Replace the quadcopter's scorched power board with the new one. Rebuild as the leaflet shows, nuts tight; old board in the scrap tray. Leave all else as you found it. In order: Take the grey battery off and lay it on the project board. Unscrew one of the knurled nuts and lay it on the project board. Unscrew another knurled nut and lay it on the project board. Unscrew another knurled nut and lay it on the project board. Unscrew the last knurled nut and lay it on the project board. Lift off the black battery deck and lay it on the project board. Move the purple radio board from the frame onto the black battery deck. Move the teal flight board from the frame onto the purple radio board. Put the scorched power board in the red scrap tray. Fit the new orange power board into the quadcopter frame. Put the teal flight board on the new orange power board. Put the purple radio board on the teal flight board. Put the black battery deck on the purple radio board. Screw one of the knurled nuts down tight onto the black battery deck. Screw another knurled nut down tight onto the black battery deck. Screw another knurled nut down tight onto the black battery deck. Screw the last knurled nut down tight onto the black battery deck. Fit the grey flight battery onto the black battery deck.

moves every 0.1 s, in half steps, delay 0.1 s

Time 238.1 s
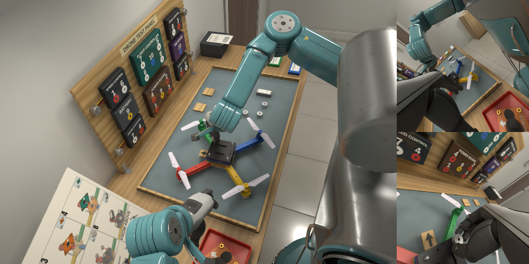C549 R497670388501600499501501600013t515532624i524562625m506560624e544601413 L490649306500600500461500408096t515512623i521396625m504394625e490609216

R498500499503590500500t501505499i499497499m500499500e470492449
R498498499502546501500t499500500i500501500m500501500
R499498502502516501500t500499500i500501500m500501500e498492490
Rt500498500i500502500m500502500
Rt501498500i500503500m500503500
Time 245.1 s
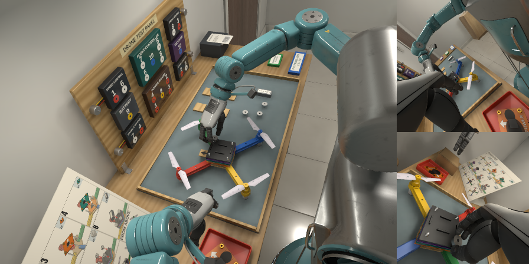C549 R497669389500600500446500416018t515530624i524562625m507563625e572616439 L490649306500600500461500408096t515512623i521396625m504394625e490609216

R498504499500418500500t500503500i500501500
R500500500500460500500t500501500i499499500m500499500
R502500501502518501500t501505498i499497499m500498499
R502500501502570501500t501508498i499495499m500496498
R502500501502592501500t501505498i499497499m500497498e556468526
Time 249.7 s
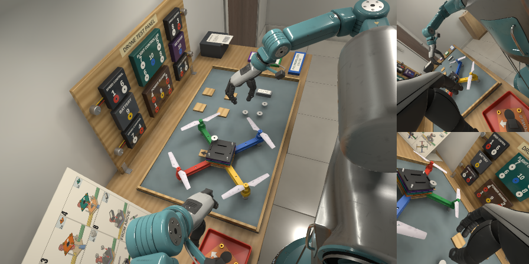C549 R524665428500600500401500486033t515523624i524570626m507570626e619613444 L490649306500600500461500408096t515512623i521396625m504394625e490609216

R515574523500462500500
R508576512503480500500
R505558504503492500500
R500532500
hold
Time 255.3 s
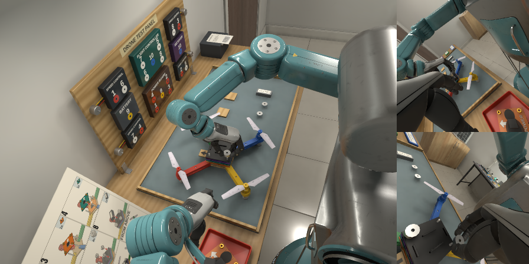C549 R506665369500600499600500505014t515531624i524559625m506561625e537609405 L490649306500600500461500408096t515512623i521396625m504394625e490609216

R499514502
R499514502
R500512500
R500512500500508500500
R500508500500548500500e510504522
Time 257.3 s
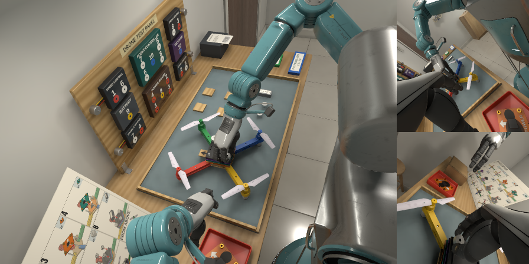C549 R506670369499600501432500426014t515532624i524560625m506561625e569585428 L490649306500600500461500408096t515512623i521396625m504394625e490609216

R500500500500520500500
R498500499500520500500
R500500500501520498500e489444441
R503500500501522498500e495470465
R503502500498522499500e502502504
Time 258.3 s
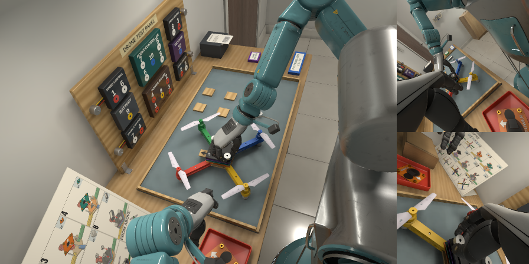C549 R506670369500600501404501473013t514532624i524559625m506561625e567581424 L490649307500600500461500408096t515512623i521396625m504394625e490609216

R497500500499616502500e427496431
R498500499502620501500
R498500499502620501500e423526433
R499500502500620500500
R500500503500622500500
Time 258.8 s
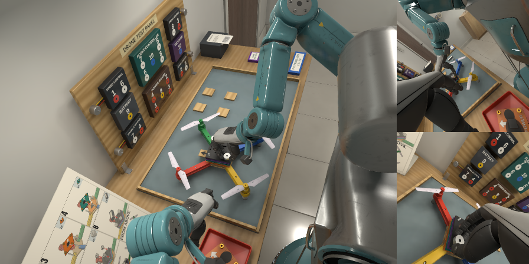C549 R506670369499600501427499569013t515532624i523559625m506560625e549584409 L490649306500600500461500408096t515512623i521396625m504394625e490609216

R500500500500622500500e453526437
R501500498500606500500t501507498i500496499m500497499
R501500498500566500500t500502500i500499500m500499500e483510473
R501498498498516499500t500499500i500501500m500501500
R501496498500450500500t500498500i499501500m500501500
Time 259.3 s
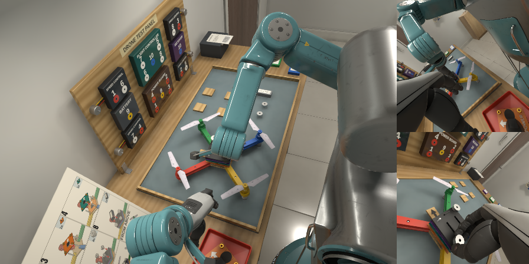C549 R506670369499600501514499599014t515531624i524560626m506561625e538590396 L490649306500600500461500408096t515512623i521396625m504394625e490609216

R503494500500400500500t500498500i499502500m500502500
R503494500500382500500t500497500i499502500m500502500e545470556
R503496500501380498500t500493500i500508499m500507499
R503498500501380498500t500495500i500508499e563490581
R502498501498380499500t500497500i501507499m500505500
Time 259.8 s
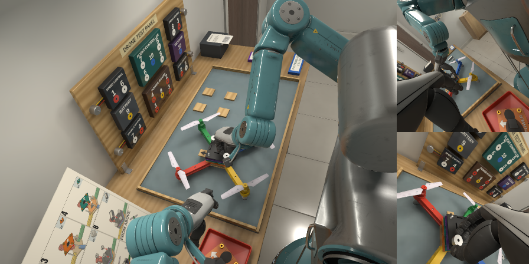C549 R506669369500600501429499571025t515526624i523566625m506566625e551585412 L490649306500600500461500408096t515512623i521396625m504394625e490609216

R502500501498380499500i501502500e582512589
R500500503500384500500
R500500503500396500500e567508554
R500500503498406499500e546486520
R499500502498420499500e522464490
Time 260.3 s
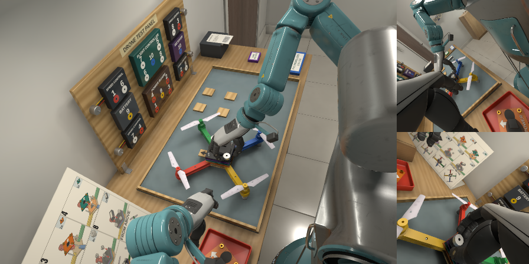C549 R507669369500600501402500482031t515524624i524570625m506569625e567587428 L490649306500600500461500408096t515512623i521396625m504394625e490609216

R494498501499438502500e507474488
R494498501499452502500e503518513
R496500502500454500500e504562539
R499500502500452500500e504586548
R500500500500446500500e498596540
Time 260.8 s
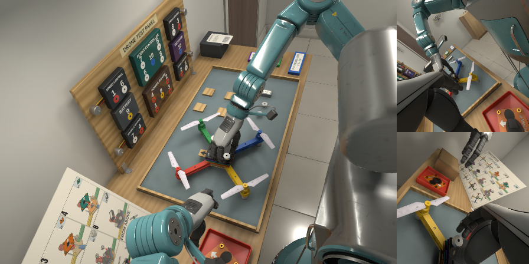C549 R506668369500600501430500428031t515524624i524570625m506569625e570593433 L490649306500600500461500408096t515512623i521396625m504394625e490609216

R500502500500428500500e483614527
R499502502500412500500e465608507
R500500503500400500500
R500500500502388501500
R498500499502380501500e414524438
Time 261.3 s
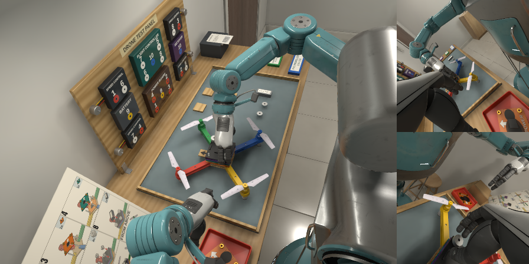C549 R506669370500600500489500401031t515524624i524570625m506569625e563614435 L490649306500600500461500408096t515512623i521396625m504394625e490609216

R498502499501378498500m500499500
R498502499503378500500t500505500i500494500m500495500e420502418
R500504497503378500500i500491500
R500502497504378501500i500495500m500495500e440482419
R497504497504380501500t500504500i500495500m500495500e453452422
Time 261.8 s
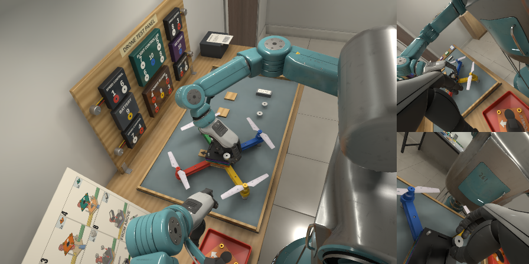C549 R506669369500600499590499456022t515528624i524564625m506565625e539617412 L490649306500600500461500408096t515512623i521396625m504394625e490609216

R497502500504414501500t500501500i499500500m500499500e472454446
R499498502503464500500t501506498i499497499m500497498
R500500503502492501500t501509498i499495499m500496498
Rt501507498i500497499m500497499
Rt500505499
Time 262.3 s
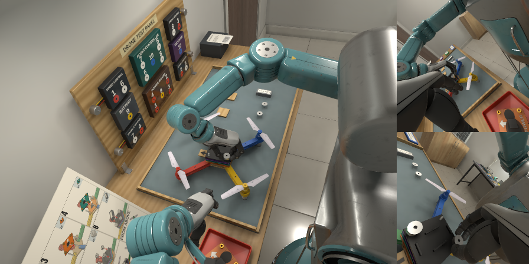C549 R506669369500600500600500505015t515531624i524561625m506561624e536611405 L490649306500600500461500408096t515512623i521396625m504394625e490609216

R500500500500502500500t500505499i499497499
R499500502500536500500
R500500503500584500500t501507498i499496499m500497499e524504543
R500500503499610502500e540500565
R502500501499618502500t502508498m500496499e554496576
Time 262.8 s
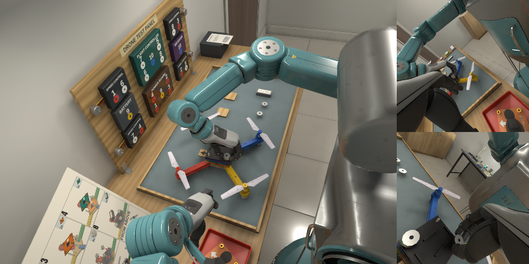C549 R506669369500600501597500476015t514531624i523561625m506561625e538612409 L490649306500600500461500408096t515512623i521396625m504394625e490609216

R502500501500620500500t502508498i499495499m500495498
R500500503500620500500t502510497e576486577
R500500503499620502500i499494498
R503500503499620502500e583468559
R503500503499612502500
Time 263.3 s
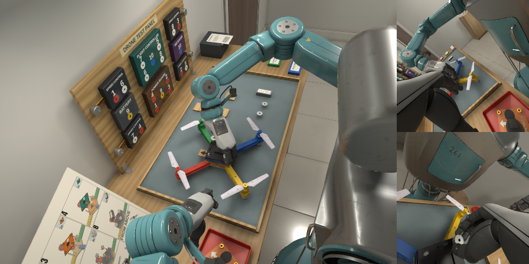C549 R506669369500600501522502402014t514532623i524561625m506561625e556609429 L490649306500600500461500408096t515512623i521396625m504394625e490609216

R502500501499600502500t503509498e557438519
R503500500499586502500
R503498500499558502500e523428485
R503498500499534502500
R503500500500522500500
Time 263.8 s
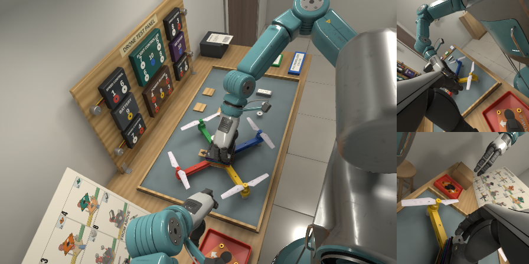C549 R506669370500600500440500420014t515532624i524560625m506561625e569591431 L490649306500600500461500408096t515512623i521396625m504394625e490609216

R500500500500520500500
R500500500500520500500
R500500500502520501500
R500500497502520501500e488440449
R501500498500520500500e485430430
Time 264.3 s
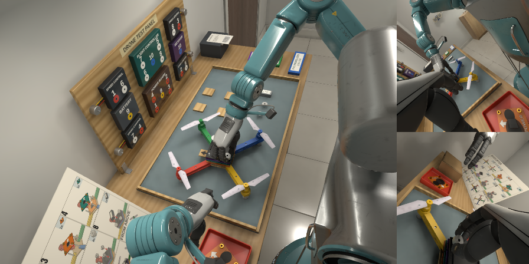C549 R506669370499600501425500433014t515532624i524560625m506561625e568579423 L490649306500600500461500408096t515512623i521396625m504394625e490609216

R502500501500520497500e491446443
R503500500501520498500e496478476
R501500498500520500500
R501500498500532500500e509544549
R501502498500558500500
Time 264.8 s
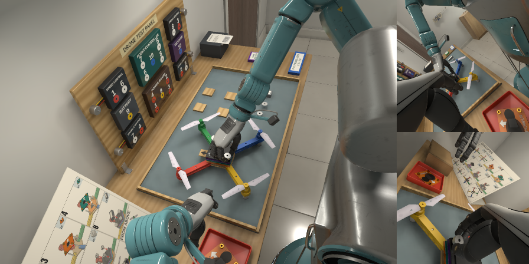C549 R507669369500600501414501449014t515532624i524560625m506561625e568576420 L490649306500600500461500408096t515512623i521396625m504394625e490609216

R500500500499580502500e485546527
R500498500499596502500
R498500499499610502500e436504452
R498500499500618500500
R498500499502620501500
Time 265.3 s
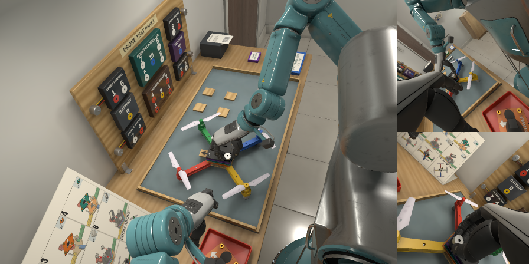C549 R507669369500600500404500529014t515532624i524560625m506561624e556582415 L490649306500600500461500408096t515512623i521396625m504394625e490609216

R498500499502620501500t503511497i499495499e423534433
R498500499502620501500
R500500500500620500500
R500500500501620498500t503510497e459520440
R500500500500594497500t501505499i500498499m500498499
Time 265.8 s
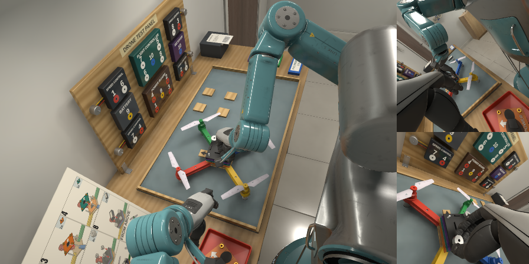C549 R506669369499600500472500596014t515532624i524560625m506560624e542588402 L490649306500600500461500408096t515512623i521396625m504394625e490608216

R501498498500552500500t500499500i500501500m500501500
R501498498500490500500
R500496500501426498500t500498500i500502500m500502500e522476524
R502496501500392497500t500498500i500502500m500502500
R502496501498382499500t500497500i500503500m500503500e548474561
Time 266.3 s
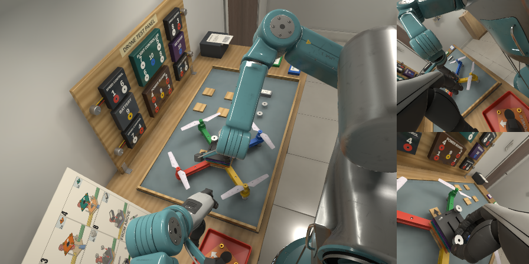C549 R506669369499600501491499600017t515530624i524562625m506562625e540588398 L490649306500600500461500408096t515512623i521396625m504394625e490609216

R502498501500380500500t500494500i500506500m500506500
R503498500500380500500t500496500i500506500e567494585
R502500501500382500500
R500500503500382500500e583512588
R500500503500388500500
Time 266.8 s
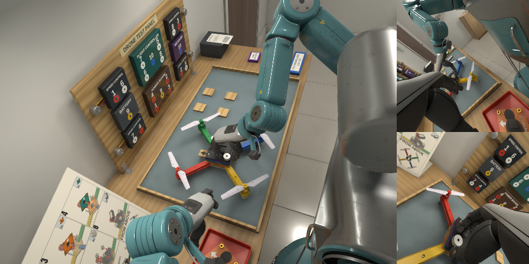C549 R506669369500600501407500536029t515525624i524569625m507568625e556585419 L490649306500600500461500408096t515512623i521396625m504394625e490609216

R500498503500400500500
R499502502500410497500e536472507
R499500502498428499500
R494496501499448502500
R496498502499456502500e501518511
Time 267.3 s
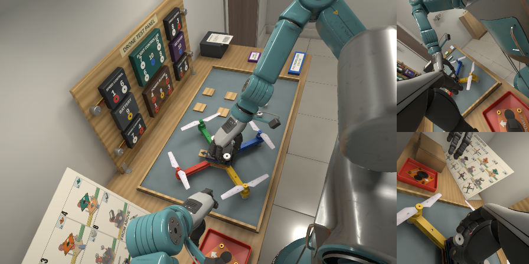C549 R507669369500600501416501446030t515524624i524569625m507569625e569581425 L490649306500600500461500408096t515512623i521396625m504394625e490609216

R496500502500458500500e504564542
R500502500500458500500e501588548
R500500500500446500500e497602544 Le498500499
R500500500500428500500e486618532
R500500503500412500500e465618510
